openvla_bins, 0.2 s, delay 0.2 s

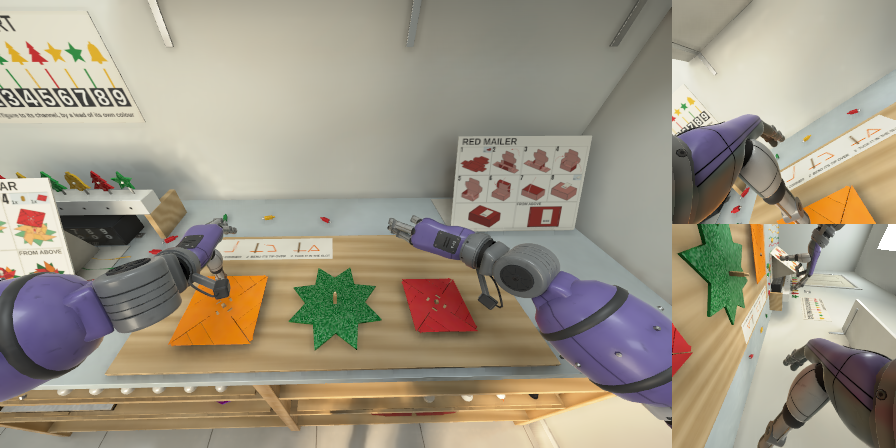R 191 17 537, 1 -21 98, -97 -25 -5, 96, tips 15 -12 123, 24 105 124, 6 106 125, -10 40 66. L -242 68 494, -5 41 91, 9 91 -41, 96, tips 15 12 123, 24 -105 124, 6 -106 125, -10 -40 66. Base. Head 0 41. Camera 513, 0 -76 -65

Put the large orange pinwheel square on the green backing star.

130 152 119 87 116 134 255 128 128 128 128 128 128 128 128 128 128 128 128 128 128 128 128 128 128 255 128 128 128 128 128 128 128 128 128 128 128 128 128 128 128 128 128
